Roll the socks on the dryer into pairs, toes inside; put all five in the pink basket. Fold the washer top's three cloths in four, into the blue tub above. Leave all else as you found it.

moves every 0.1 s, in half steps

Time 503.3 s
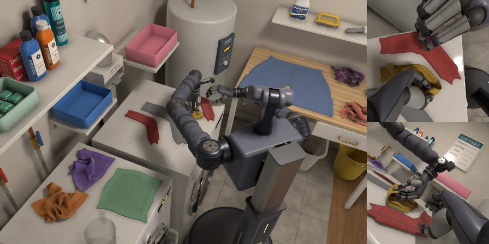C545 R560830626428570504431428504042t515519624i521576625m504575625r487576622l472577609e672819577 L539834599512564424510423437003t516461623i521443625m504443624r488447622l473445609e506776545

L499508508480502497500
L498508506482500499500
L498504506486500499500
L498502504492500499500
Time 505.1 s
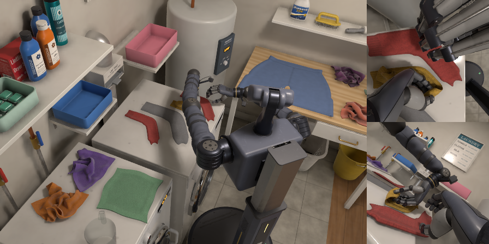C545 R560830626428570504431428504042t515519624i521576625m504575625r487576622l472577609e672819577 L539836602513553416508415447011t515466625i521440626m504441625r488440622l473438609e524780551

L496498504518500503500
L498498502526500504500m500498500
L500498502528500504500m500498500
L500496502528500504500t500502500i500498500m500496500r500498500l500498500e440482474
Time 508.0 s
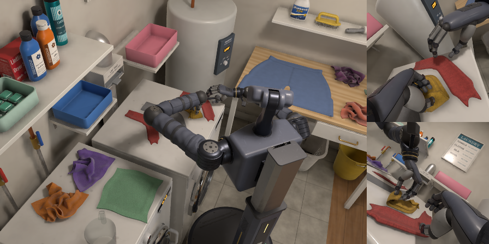C545 R560830626428570504431428504042t515519624i521576625m504575625r487576622l472577609e673820577 L538834604500600502516501401019t515470624i521436626m504437626r488436622l472433609e481772526

L503496488498500500500
L503496488496500500500
L501498488t500502500i500498500m500498500r500498500l500499500
L501500490
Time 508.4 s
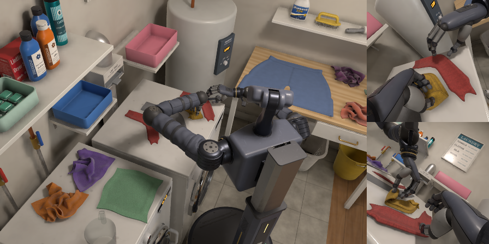C545 R560830626428570504431428504042t515519624i521576625m504575625r487576622l472577609e673820577 L538833601500600500516500401020t515471624i521435626m504436626r487435622l472433609e480772525

L501502492t500503500i500497500m500497500r500497500l500497500e498496498
L502504494502500500500e498496498
L502502494504500500500t500503500i500497500m500497500r500498500l500497500
L500504494504500502500r500498500l500498500
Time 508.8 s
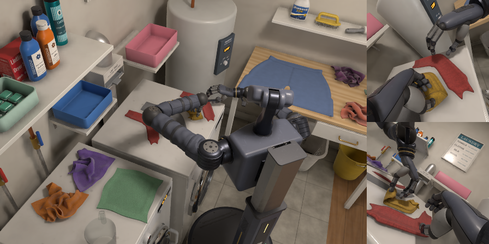C545 R560830626428570504431428504042t515519624i521576625m504575625r487576622l472577609e673819577 L539834600500600502516502401026t515474624i521432626m504433626r487432622l472430609e480772524

L500506496506500502500t500502500m500497500r500498500l500498500
L500506496510500501500
L500506494516500503500t501502500i500498500r500498500l500498500
L502508494522500504500
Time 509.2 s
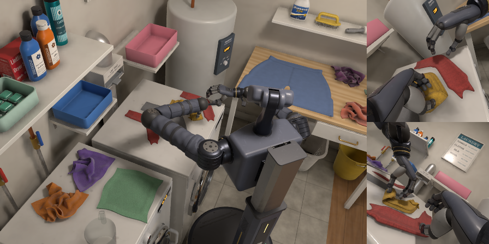C545 R560830626428570504431428504042t515519624i521576625m504575625r487576622l472577609e673819577 L538835599498599512516512402030t515476624i521430626m504430626r487430622l472428609e479774523

L502508494526500504500t500502500m500499500l500498500
L502508494528500504500
L502510494530500504500t500502500i500499500m500498500r500499500
L500510494530500504500t500501500l500499500e495532486
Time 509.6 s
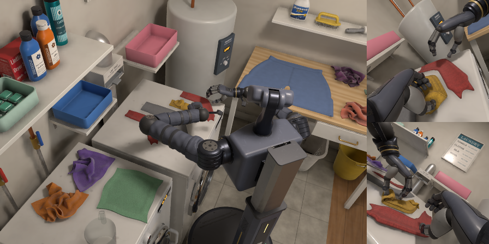C545 R560830626428570504431428504042t515519624i521576625m504575625r487576622l472577609e673819577 L539837599495594533515534407034t515478624i521429626m504429626r487428622l472426609e477781519

L500508494528500504500t500502500i500498500m500498500r500498500l500498500e497530488
L502506496522500504500e499528492
L502508498516500503500l500499500
L500506500508500501500
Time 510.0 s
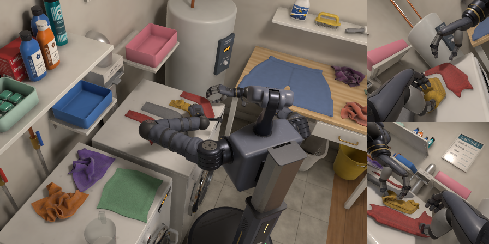C545 R560829626428570504431428503042t515519624i521576625m504575625r487576622l472577609e673820577 L539837598493588548514548413034t514476624i521427626m504427626r487427622l472425609e476787517

Lt501503500
Lt501504501
Lt501505501
hold
Lt501506501
hold
Lt501506501
Lt502507501
hold
Lt502507501
Lt501507501
Lt501504501i500503500m500503500r500503499l500501500
Lt500499500i500504499m501502499r500507499l500508500
L498508500t500501500r500504500l500504500
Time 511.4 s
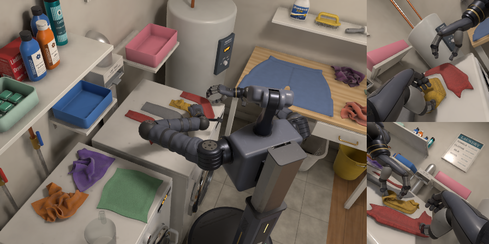C545 R560829626428570504431428504042t515519624i521576625m504575625r487576622l472577609e673820577 L539837598492588548514548414032t515477624i521430626m504429625r487430621l472427610e476787517

L500508498t500499500i500502500m500501500r500505500l500506500
L500506496t501497500i499503500m500502500r500504500l500504500
L498506494t500498500i500504500m500504500r500502500l500502500
L498506494498500500500t500503501i500501500m500501500r500502500l500502500
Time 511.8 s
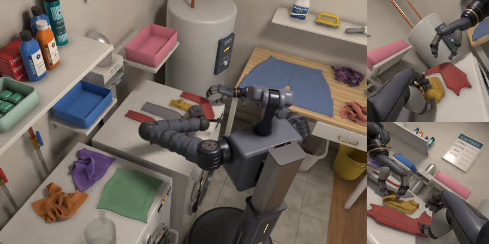C545 R560830626428570504431428504042t515519624i521576625m504575625r487576622l472577609e673820577 L539838597493588548514548414024t515471623i521434625m504431625r487435621l472433610e476787517

L500504496t500499500i500503500m500501500r500503500l500503500
L500502496498500500500t500499501i500502500m500504500r500501500l500501500
L498502496492500499500t500500501m500501500r500502500l501502500
L498500498488500499500t500496499i500504499m500502499r500503500l501503500
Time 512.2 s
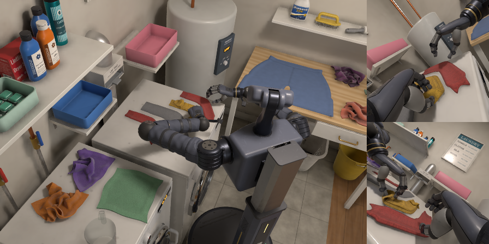C545 R560830626428570504431428504042t515519624i521576625m504575625r487576622l472577609e673820577 L539838596493589545514545412018t516468624i521436625m504434625r487437621l472435610e475787516

L500500500484500499500t500494498i500506498m500503499r500504500l500504500
L500498500478500498500t500496499i500504499m500503500e503470512
L500496500478500496500t500499500i500501500m500501500r500501500l500500499
L502496498484500497500t500505501i500496501m500498500r500496500l500496500
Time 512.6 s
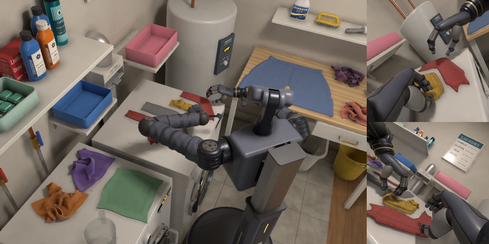C545 R560829627428570504431428504042t515519624i521576625m504575625r487576622l472577609e673819577 L539838596495595531515532406010t516464622i521441624m504437625r487441621l472439609e476782518

Lt499509502i500492501m500496501r500492500l500492500
L500500496500500500500t499507502i500494501m500498501r500494500l500494500
L500502494504500500500t500508501i500493501m500495501r500493500l500493500
L502504494508500501500t500502500i500499500m500499500r500498500l500498500
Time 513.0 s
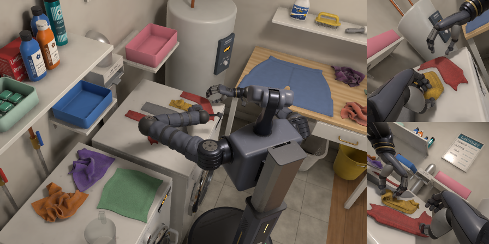C545 R560830626428570504431428504042t515519624i521576625m504575625r487576622l472577609e673819577 L539838595495595530515530406025t515473624i521433625m504433625r487433622l472431609e476781518

L502504494508500501500t500505500i500495500m500495500r500495500l500495500
L500504496506500502500i500497500m500497500
L500502498504500502500
L500502498502500500500
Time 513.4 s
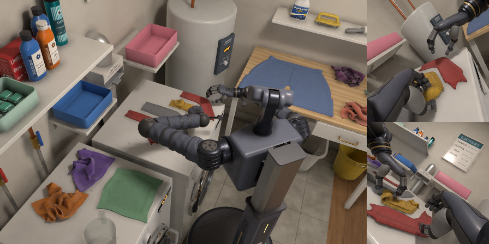C545 R560830626428570504431428504042t515519624i521576625m504575625r487576622l472577609e673819577 L539839594494594534515535407033t515477624i521429625m504429626r487428622l472426609e475783517

Lt500502500
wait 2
Lt500503500
Lt501500500i500501500m500501500r500505500l500505500
L500502502502500500500t501495499i500504499m500502499r500507500l500507500
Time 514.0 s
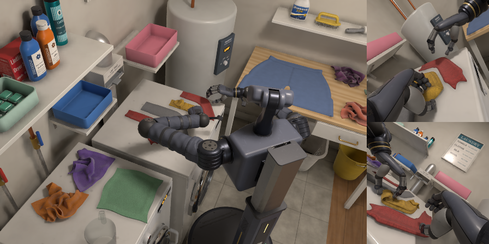C545 R560830626428570504431428504042t515519624i521576625m504575625r487576622l472577609e673819577 L539839594494594535515535408032t515476624i521429625m504429625r487431622l472429609e475784517

L498502504t501490499i500506499m500503499
L498502506502500500500t501490498i500506499m500503499
L498502506504500502500t500492498
L498500504t500495499i500503500m500503500r500502500l500502500
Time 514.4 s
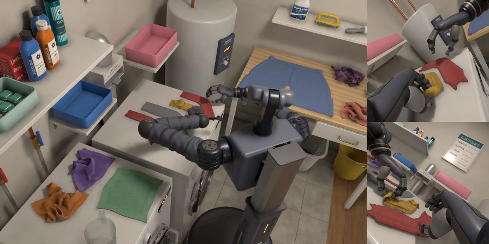C545 R560830626428570504431428504042t515519624i521576625m504575625r487576622l472577609e673819577 L539839595494593537515537408017t516466622i521436624m504432624r487435622l472433609e475785517

L496500504
L496500506t500497500i500503500m500503500r500503500l500503500
L498500506498500498500t500497500m500503500r500503500l500503500
L500498504496500498500i500503500m500503500r500503500l500503500
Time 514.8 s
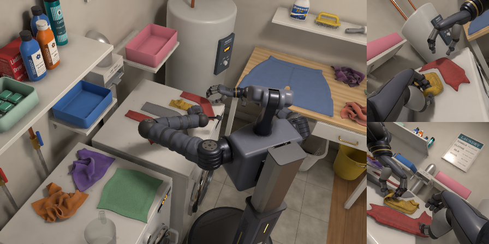C545 R560830626428570504431428504042t515519624i521576625m504575625r487576622l472577609e673819577 L538839596494593536515536408010t516462622i521439625m504436625r487438622l472436609e475785517

L500496504492500499500t500497499i500503499m500503499r500503500l500503500
L500496506486500499500t500497499i500503499e505474514
L498496506480500497500i500503499m500502500r500502500l500502500
L498494506472500496500
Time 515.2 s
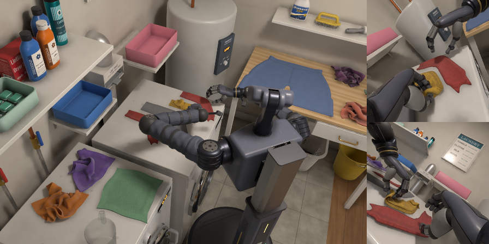C545 R560830626428570504431428504042t515519624i521576625m504575625r487576622l472577609e673820577 L538839597496597523516524404007t516461622i521441624m504438624r487441622l472439609e476780519

L500492506469500494500
L500494506476500496500t500497500m500501500r500501500
L500496504482500497500m500501500l501501500
L500496502490500499500i499502500m500502500
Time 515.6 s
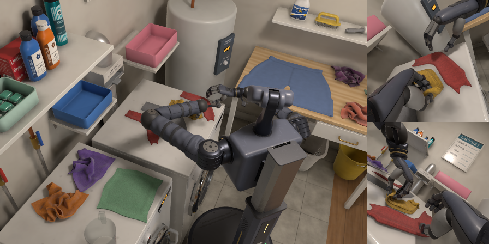C545 R560830626428570504431428504042t515519624i521576625m504575625r487576622l472577609e673820577 L538838598499600507516507401006t516461622i521441624m504439625r487442622l472440609e478775522

Lt500496499i499503500r500501500l500502500
Lt500495499m500502500r500502500
Li500504499m500502499l500502500
Li500505499r500502500
L500500500498500500500t501494498m500503499
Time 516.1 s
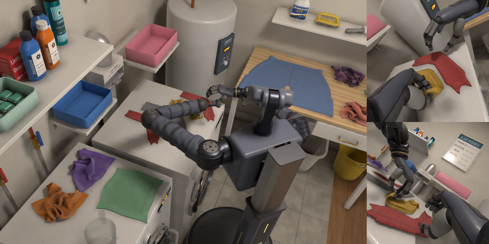C545 R560830626428570504431428504042t515519624i521576625m504575625r487576622l472577609e673820577 L538838598499600506516506401005t516461623i521442625m504441624r487444622l472443609e478774523

L498496502494500498500l500501500
L500490504490500499500r500501500
L502486504486500497500l500501500
L502484506482500497500t500493498i500505499m500502500r500501500
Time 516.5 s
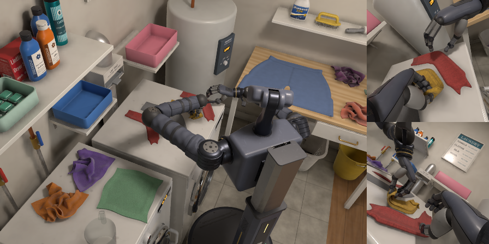C545 R560830626428570504431428504042t515519624i521576625m504575625r487576622l472577609e673820577 L538835598501600497516497401004t516461623i521442625m504442624r487446622l472444609e479772524

L502486506480500497500e515476517
L501486508480500497500r500501500l500501500
L501486508480500497500t500492497i500506498m500503499r500501500
L503490508478500496500l500501500
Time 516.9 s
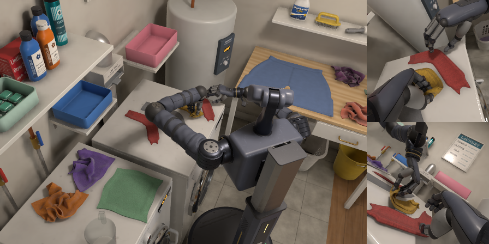C545 R560830626428570504431428504042t515519624i521576625m504575625r487576622l472577609e672819577 L539833599503598481516480403004t516461623i521443625m504442625r487447622l472445609e483768528

L503490512476500496500r500501500l500501500
L503490512476500496500
L505490512478500498500
L503490512480500497500
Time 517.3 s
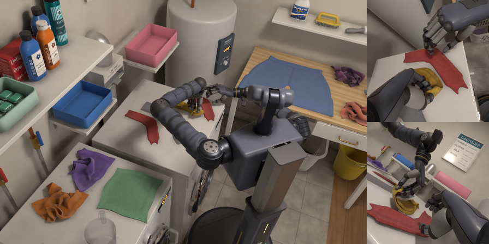C545 R560830626428570504431428504042t515519624i521576625m504575625r487576622l472577609e672819577 L540830601506593463515463408004t516462623i521443625m504443625r487447622l472445609e488767533

L503492508484500497500
L502496504490500499500
L500498502
L500500500498500500500
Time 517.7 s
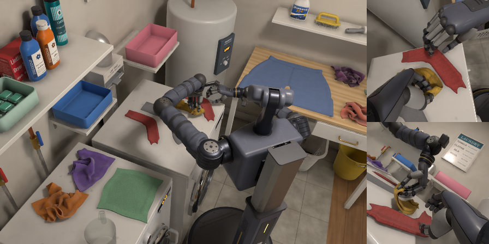C545 R560830626428570504431428504042t515519624i521576625m504575625r487576622l472577609e672819577 L540829602507590457515456411004t516462623i521443625m504443625r487447622l472445609e492768536

L500500500
hold
hold
L496500504494496498500
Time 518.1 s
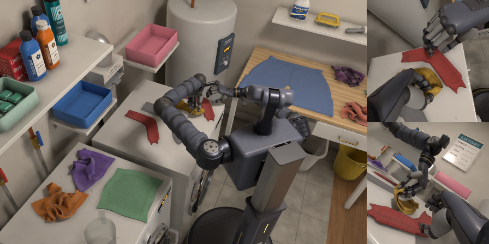C545 R560830626428570504431428504042t515519624i521576625m504575625r487576622l472577609e672819577 L540829602507589456515455412004t516462623i521443625m504443625r487447622l472445609e492768536

L495502510488492497500
L493504517484490497500
L491504519480486495500
L491504519477484494500
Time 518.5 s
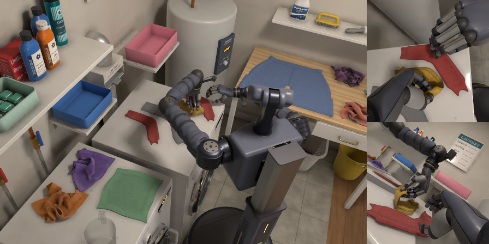C545 R560830626428570504431428504042t515519624i521576625m504575625r487576622l472577609e672819577 L538830605515582445521443421004t516462623i521443625m504443625r487447622l472445609e497769540

L491504519479484494500
L491504517482486495500
L493506515484488495500
L493508513486488495500
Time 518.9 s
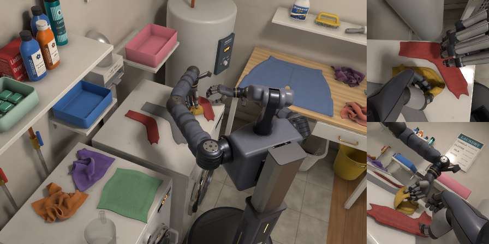C545 R560830626428570504430428504042t515519624i521576625m504575625r487576622l472577609e672819577 L537831608525573436526431432004t515462623i521443625m504443625r487447622l472445609e506772545

L493510513488488495500
L493512511488488495500
L493514511490488495500
L493514511492488497500
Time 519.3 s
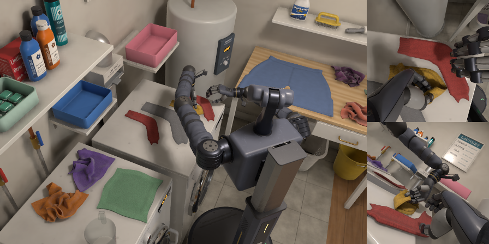C545 R560830626428570504430428504042t515519624i521576625m504575625r487576622l472577609e672819577 L536833611534566433529425441004t515462623i521443625m504443625r487447622l472445609e516775549

L494512506492490497500
L496510504494492496500
L498506502496496498500
L498502502498498500500
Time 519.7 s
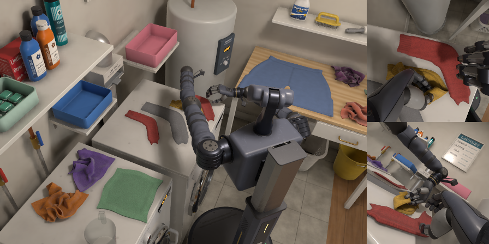C545 R560830626428570504431428504042t515519624i521576625m504575625r487576622l472577609e672819577 L535835612539562432530421446004t515462623i521443625m504443625r487447622l472445609e526778552

hold
hold
hold
L502500502502502500500
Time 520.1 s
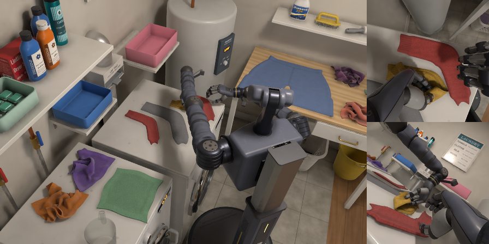C545 R560830626428570504431428504042t515519624i521576625m504575625r487576622l472577609e672819577 L535835612539562432531421446004t515462623i521443625m504443625r487447622l472445609e529778552

L506500506502506502500e524502504
L509498507504508504500e538502505
L513496509506510504500e526498504
L511496509506510504500e508496501
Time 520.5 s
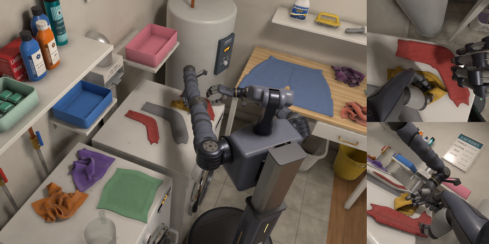C545 R560829627428570504431428504042t515519624i521576625m504575625r487576622l472577609e673819577 L537835614533565432528424441004t515462623i521443625m504443625r487447622l472445609e534778553

L509498509506510504500e496496500
L507498508506508502500e492496499
L504498506504506500500e492496499
hold
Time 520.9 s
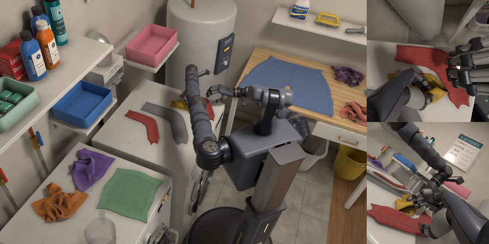C545 R560830626428570504431428504042t515519624i521576625m504575625r487576622l472577609e673819577 L538835615528568432526427437004t515461623i521443625m504443625r487447622l472445609e533777553

L502500500
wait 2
L500502502502500502500
Lt501492498
L498502502504500502500t501495499i500503499m500501500r500498500l500498500
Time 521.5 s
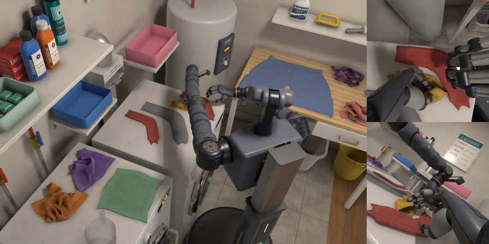C545 R560830626428570504431428504042t515519624i521576625m504575625r487576622l472577609e673820577 L538835616528569433526427436004t515462623i521443625m504443625r487447622l472445609e531777553

L496502502506500502500t500501500i500499500m500499500r500495500l500495500
L496502502506500502500t500505500i500497500m500497500r500492500l500493500
L498502504508500503500t499505500l500494500
L500502504510500505500t500504501i500498500
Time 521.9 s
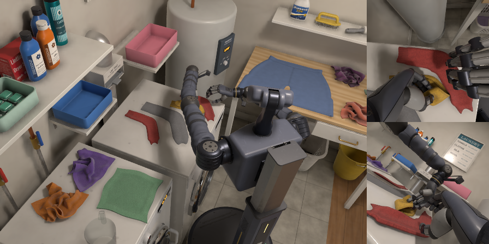C545 R560830626428570504431428504042t515519624i521576625m504575625r487576622l472577609e673820577 L538836617526573437528432433010t515465624i521440625m504440625r487440622l472439609e523776551

L498500502514498505500
L498500502519498507500
L498498502521500508500t500499500e449480482
L498498502521500508500
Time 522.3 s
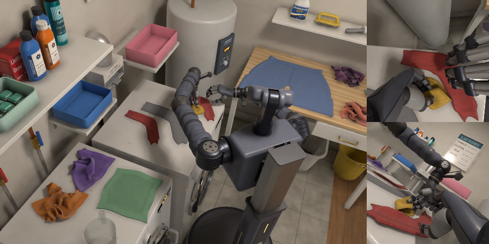C545 R560830626428570504431428504042t515519624i521576625m504575625r487576622l472577609e673820577 L537836618522582447532443424013t515467625i521439625m504439625r487439622l472437609e512773547

L500500502523500508500t500501500i500499500m500499500r500499500l500498500
L500500500525500510500
L498498500527500512500t500503500i500497500m500497500r500497500l500497500
L498498500527500512500i500498500
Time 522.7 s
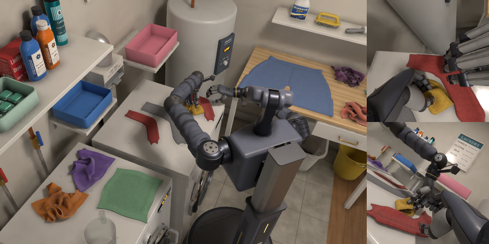C545 R560829626428570504431428504042t515519624i521576625m504575625r487576622l472577609e673820578 L537836619515592464536461415015t515468625i521438625m504438625r487438622l472435609e503770543

L500500500527500510500
L500500500523500508500
L502500500517500507500
L502500500508500503500e494492494
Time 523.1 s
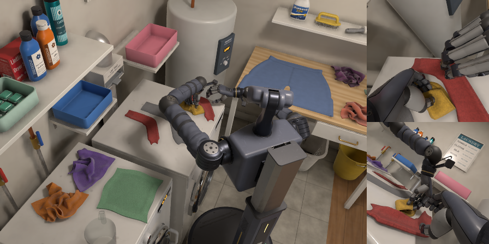C545 R560830626428570504431428504042t515519624i521576625m504575625r487576622l472577609e673820578 L537837619508598480538479410018t515470624i521437625m504436625r487436622l472434609e498768540

L500500500
hold
L500500498500500500500
hold
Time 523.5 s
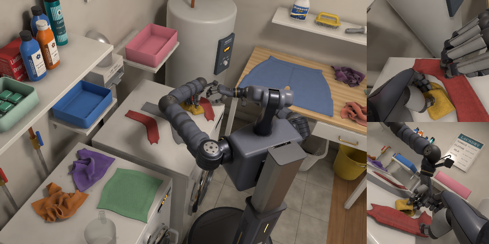C545 R560830626428570504431428504042t515519624i521576625m504575625r487576622l472577609e673820577 L537837619508598481538480410018t515470624i521437625m504436625r487436622l472434609e497767540

hold
L500494500502500500500t500501500i500499500m500499500r500499500l500499500
L500488500t500502500i500498500m500498500r500498500l500498500
L500482498504498502500
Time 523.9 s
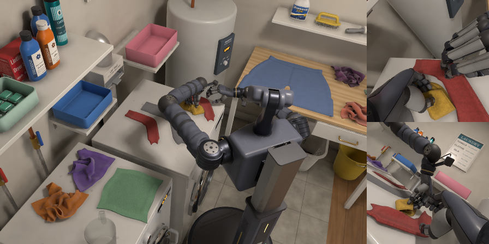C545 R560830626428570504431428504042t515519624i521576625m504575625r487576622l472577609e673820577 L537835619508598482538481409020t515471624i521436625m504435625r487435622l472433609e497766539

L500480498506498504500t500502500i500498500m500498500r500498500l500498500
L500480498506498504500
L500484498506498502500t500503500i500496500m500497500r500497500l500497500
L502486496508498503500i500497500
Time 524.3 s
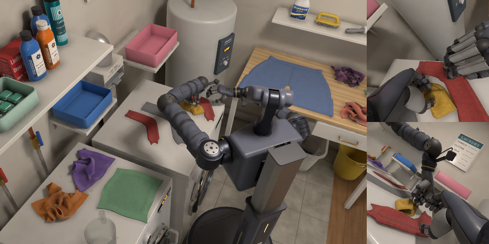C545 R560830626428570504431428504042t515519624i521576625m504575625r487576622l472577609e673820577 L536831619506599487540486409024t515473624i521433625m504433625r487433622l472431609e496764538

L504488494512496505500t500504500i500496500m500497500r500496500l500496500
L503488490517494507500t500504500i500497500m500497500r500497500l500496500e493480492
L505490486519494509500t500504500i500497500m500496500r500496500l500496500
L507490483521494512500t500504500i500497500m500496500r500496500l500496500
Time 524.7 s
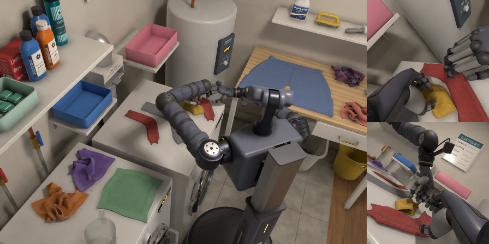C545 R560830626428570504431428504042t515519624i521576625m504575625r487576622l472577609e673820577 L537829617501600499543499410033t515477624i521429625m504429625r487428622l472426609e494760537

L509492481523494514500t500504500i500497500m500496500
L509492481525492514500t500504500i500496500m500496500r500496500l500496500
L509494481525492512500t501503500i500496500
L511494481525492512500t501504500i500496500m500496500r500496500l501496500
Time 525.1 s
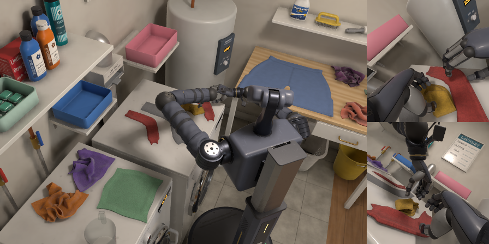C545 R560830626428570504431428504042t515519624i521576625m504575625r487576622l472577609e673820577 L539827614490598518547521414042t515482624i521425625m504424625r487424622l472422609e494759537

L509494481523494514500t500504500i500497500r500497500l501497500e511496507
L509496483521494512500t500505500i500496500m500496500r500496500l500496500e517496511
L507496485519494511500r500497500l500497500
L507498489513496509500t500504500i500495500m500496500r500495500l500496500
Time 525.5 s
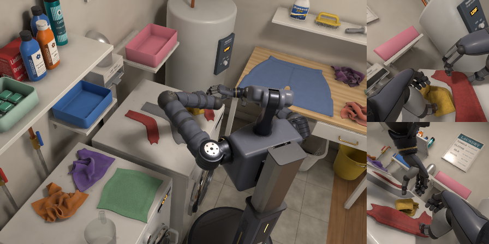C545 R560830626428570504431428504042t515519624i521576625m504575625r487576622l472577609e673820577 L540825611480592533549539422051t515487624i521420625m504420625r487420622l472417609e497759539

L503498492508496505500t500503500l500497500
L502498496506498504500
hold
L500500500
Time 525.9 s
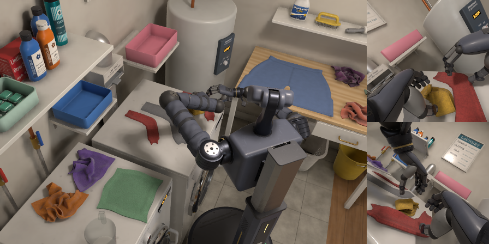C545 R560830626428570504431428504042t515519624i521576625m504575625r487576622l472577609e673820577 L541825610476590537548544425057t515489624i521417625m504417625r487416622l472414609e498759540

hold
L500502500498500500500t500502500i500498500m500497500r500498500l500498500
L500506500496496498500
L502510502494492496500t500504500i500497500m500496500r500497500l500497500
L504516502491490493500l500498500
